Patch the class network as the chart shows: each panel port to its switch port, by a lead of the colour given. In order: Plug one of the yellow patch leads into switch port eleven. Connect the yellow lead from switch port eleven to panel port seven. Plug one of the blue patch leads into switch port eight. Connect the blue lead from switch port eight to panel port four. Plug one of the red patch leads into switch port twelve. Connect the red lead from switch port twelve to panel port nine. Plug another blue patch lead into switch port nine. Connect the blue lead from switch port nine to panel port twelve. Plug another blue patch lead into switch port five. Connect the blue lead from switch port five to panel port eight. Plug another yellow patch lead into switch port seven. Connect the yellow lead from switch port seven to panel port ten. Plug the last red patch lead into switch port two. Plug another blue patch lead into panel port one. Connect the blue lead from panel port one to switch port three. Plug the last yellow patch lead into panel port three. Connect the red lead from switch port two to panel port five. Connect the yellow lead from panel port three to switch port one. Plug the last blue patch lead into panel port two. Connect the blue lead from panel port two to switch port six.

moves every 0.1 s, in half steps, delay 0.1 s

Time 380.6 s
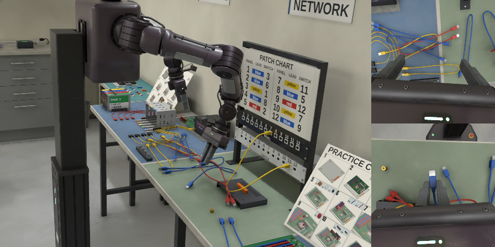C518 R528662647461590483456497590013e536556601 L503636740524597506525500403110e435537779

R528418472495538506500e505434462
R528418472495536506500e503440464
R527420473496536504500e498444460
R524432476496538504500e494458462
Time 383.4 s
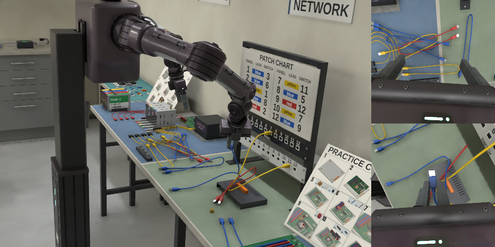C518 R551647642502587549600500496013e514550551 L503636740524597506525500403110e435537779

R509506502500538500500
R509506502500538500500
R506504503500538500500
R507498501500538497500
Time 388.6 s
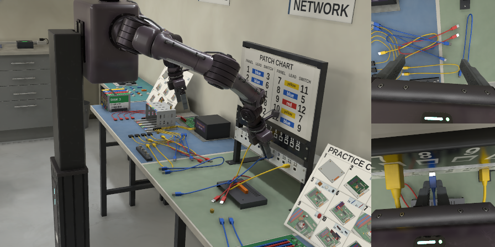C518 R590659654542589519542500409013e530562581 L503636740524597506525500403110e436537779

R540490518
hold
R523496510
R516498506504502493500
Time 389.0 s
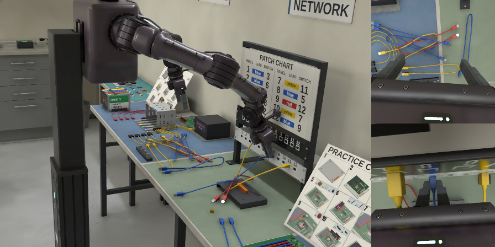C518 R591659655542589519541500409013e531563582 L503636740524597506525500403110e436537779

R506500503501502496500
R500502500
R497502500501500499500
R497502500
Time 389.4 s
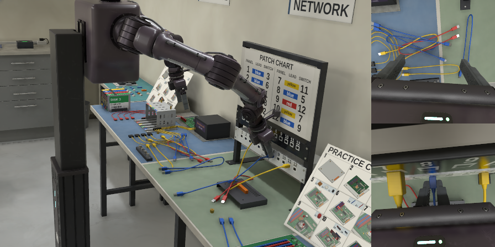C518 R591659655543588519541500409013e530562581 L504636740523597506525500403110e436537779

hold
hold
hold
R497502500500500500510
hold
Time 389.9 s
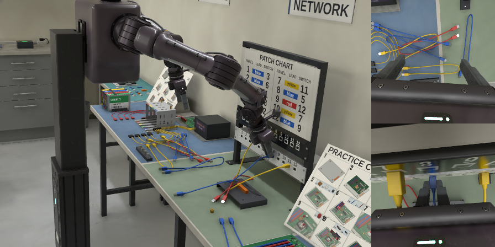C518 R591659655543588519541500409013e530562581 L503636740524597506525500403110e435537779

hold
hold
hold
hold
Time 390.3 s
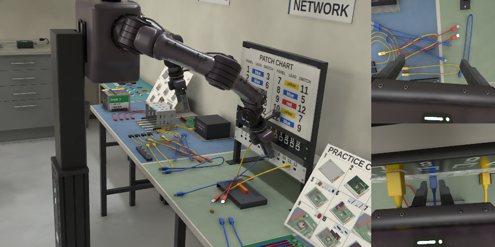C518 R591659655543588519541500409023e530563581 L503636740524597506525500403110e435537779

R488492495
R475476488
R462462482
R444454476e487476455
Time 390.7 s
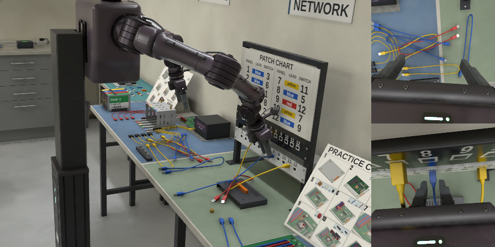C518 R586655653543588519541500409023e529560575 L504636740524597506525500403110e435537779

R428454469e482472448
R419454464e475476445
R418458463500496500500e469478445
R424462468500492500500
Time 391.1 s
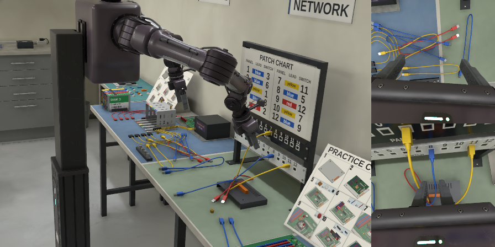C518 R569645645543588520542500409023e523554562 L503636740524597506525500403110e435537779

R438470479500484500500
R457482488500472500500
R469490493500464500500
R471492496500462500500
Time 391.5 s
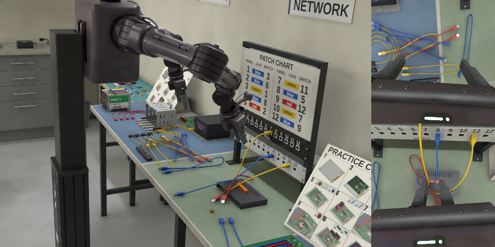C518 R559640641539588528559500419023e516551553 L503636740524597506525500403110e435537779

R471490496500462500500
R471490496500462500500
R473492497500462500500
R473492497500462500500
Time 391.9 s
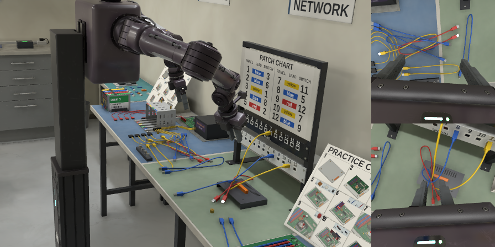C518 R553639640529588538580500440023e511549548 L503636740524597506525500403110e435537779

R473490497500462500500
R472490498501462501500
R472492498501462501500
R473492497500462500500
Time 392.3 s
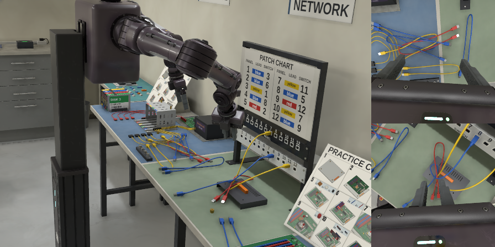C518 R547637640516588545594500466023e508547545 L503636740524597506525500403110e435537779

R474490496500462500500
R473490497500462500500
R473492497500462500500
R473492497500464500500
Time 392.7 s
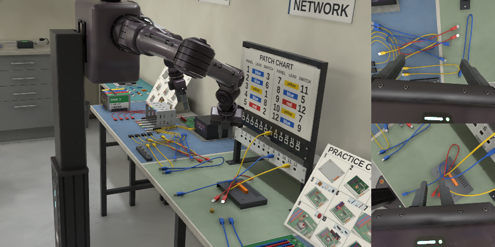C518 R542635639502588548600500495023e507547544 L503636740524597506525500403110e435537779

R472492498500464500500
R472492498500462500500
R472496498500462500500
R472506498500462500500e519500515
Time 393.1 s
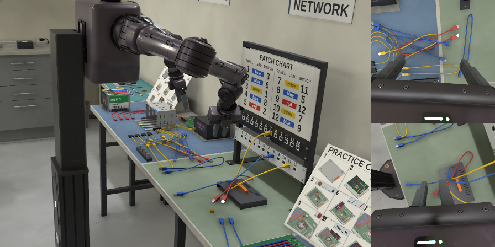C518 R536634639489588547597500523023e508547545 L503636740524597506525500403110e435537779

R473516497500462500500e525500520
R473524497500462500500
R473532497500462500500
R472534498500462500500
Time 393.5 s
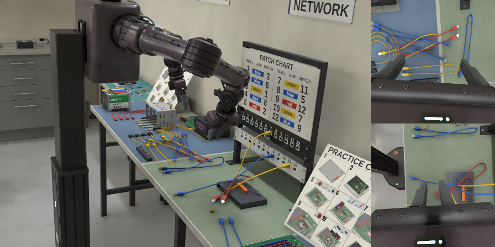C518 R531639638476588541586500551023e513548550 L503636740524597506525500403110e435537779

R472532498500462500500
R470532497500462500500
R473532497500462500500
R473532497500462500500
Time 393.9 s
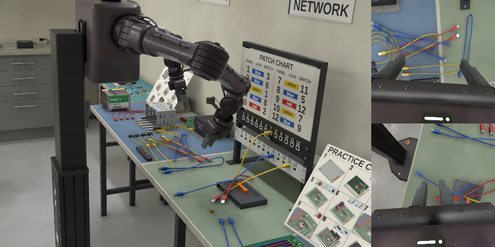C518 R525647637464587533567500574023e519551556 L503636740524597506525500403110e435537779

R472532498500462500500
R472532498500462500500
R472532498500464500500e530512547
R473532497499464499500e527508544
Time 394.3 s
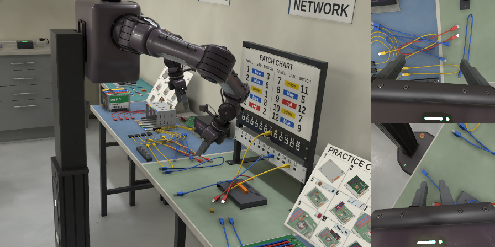C518 R519654637456587521543500590023e524554564 L503636740524597506525500403110e435537779

R473532497499462499500e526512548
R473532497500462500500
R472532498500462500500
R470532497500462500500
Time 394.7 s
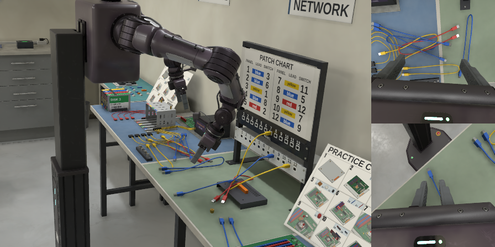C518 R513662637452587507515500599023e529557574 L503636740524597506525500403110e435537779

R471532496500464500500
R474534498500464500500
R477542498500470500500
R480554498501482499500
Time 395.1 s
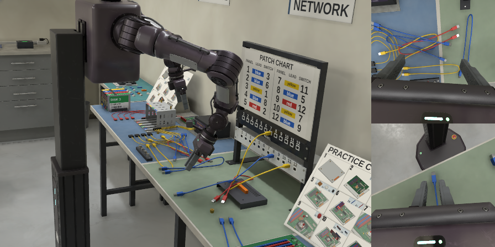C518 R508670636451587494488500599023e532561585 L503636740524597506525500403110e435537779

R484554496501492499500
R491542498
R496526499499500499500
R497510497
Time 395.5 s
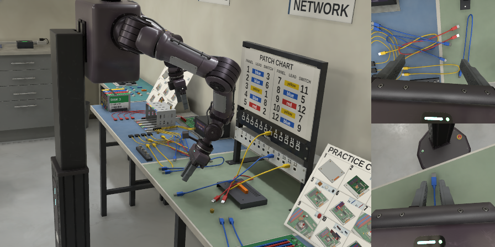C518 R506680636452587492484500599023e531567589 L503636740524597506525500403110e435537779

R499502499
hold
hold
R494522500504502484500
R490548499504506471500
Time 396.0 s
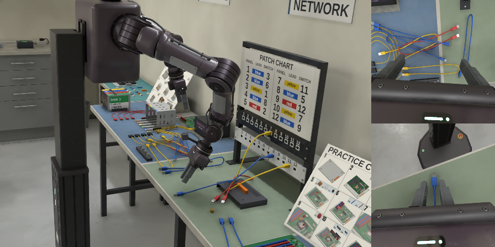C518 R506681636454588492485500599023e531568588 L503636740524597506525500403110e435537779

R489556498503508473500e491520498
R494550500503506481500
R499538501502502489500
R500526500
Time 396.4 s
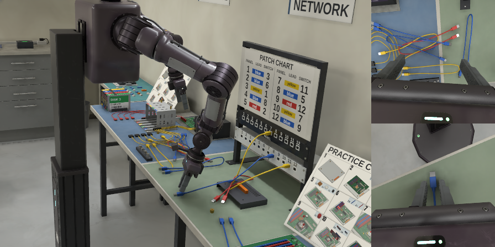C518 R504693636469595496489500599023e529572588 L503636740524597506525500403110e435537779

R500512500
hold
hold
hold
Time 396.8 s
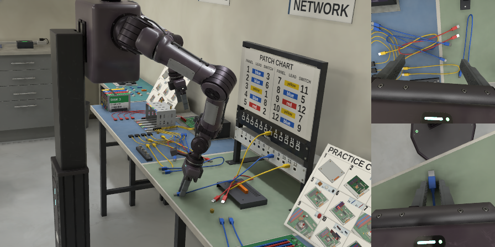C518 R505695636470595496489500599023e528573589 L503636740524597506525500403110e435537779

hold
R499500499500500500477
hold
hold
